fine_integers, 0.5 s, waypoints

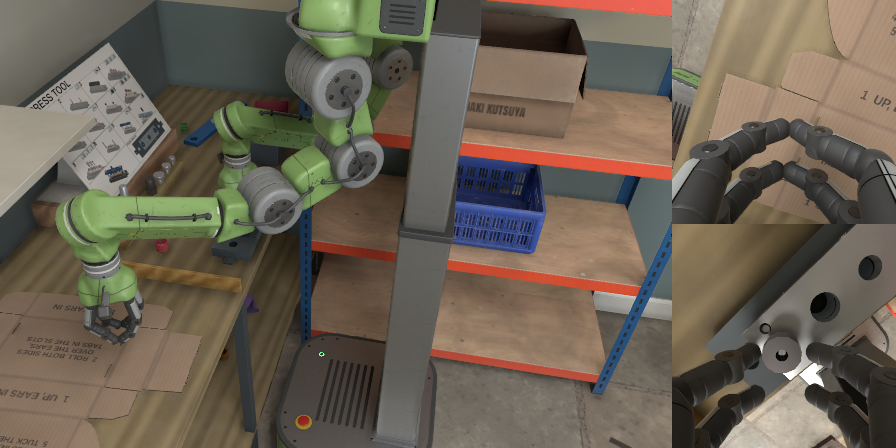R 321 15 89, 0 0 -100, -66 -75 0, 33, tips 19 -24 146, 18 25 146, -18 24 147, -18 -23 147. L 400 467 150, 0 0 -100, 91 41 0, 0, tips 18 10 146, 18 -3 146, -18 -6 146, -18 7 146. Base. Camera -97 1131 985, 13 -78 -62, -98 -19 3
32096,1541,8896,-29381,11105,-53,3291,1893,-2441,14639,1842,2451,14640,-1842,2407,14666,-1842,-2344,14658,39995,46676,14991,-17098,-26312,9,0,1840,999,14587,1842,-303,14600,-1842,-640,14600,-1842,658,14573,0,0,0

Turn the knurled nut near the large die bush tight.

31758,949,8849,-31000,5108,-48,3250,1894,-2457,14651,1842,2450,14626,-1842,2380,14667,-1842,-2376,14666,40004,46680,14984,-17098,-26312,7,0,1840,822,14551,1842,50,14459,-1842,-258,14453,-1842,351,14454,-7,1,1
